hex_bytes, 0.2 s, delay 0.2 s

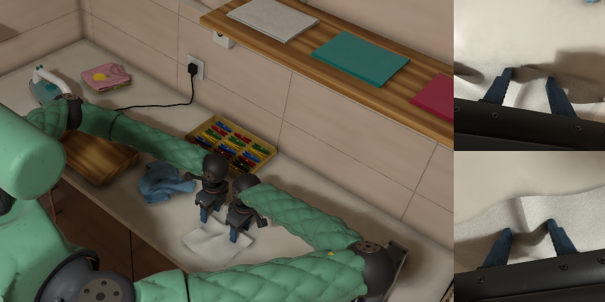R 151 1325 1054, 0 100 0, -63 0 -78, 55. L 57 1326 1127, 0 100 0, 62 0 78, 55. Base. Camera 1340, 6 68 73, 100 -8 0

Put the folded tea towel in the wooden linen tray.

80280A800800800800967800800800800800800967800800800
